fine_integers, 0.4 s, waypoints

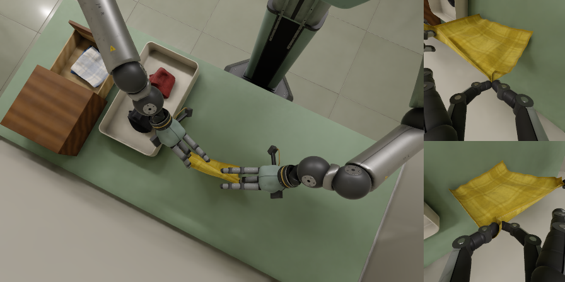R 605 -124 1015, 31 46 -83, 11 85 52, 0, tips 0 0 139, 23 99 132, 0 16 145, -23 49 147. L 601 108 1027, 40 -44 -80, -22 81 -55, 0, tips 0 4 145, 23 -102 129, 0 -12 144, -23 -104 128. Base. Camera 622 -5 1783, -12 -6 -99, -46 89 0
60509,-12392,101489,2715,27529,7455,0,0,-50,13920,2303,9882,13236,0,1600,14482,-2303,4896,14680,60127,10816,102668,-4716,26599,-7515,0,0,375,14520,2303,-10234,12925,0,-1170,14392,-2303,-10360,12809,0,0,0

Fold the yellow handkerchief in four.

63175,-12361,99975,2372,27721,7283,0,0,336,13726,2303,9875,13244,0,140,13876,-2303,4931,14679,62783,10873,101166,-4170,26925,-7434,0,0,-726,13970,2303,-10237,12924,0,263,13753,-2303,-10409,12845,-17,-1,0
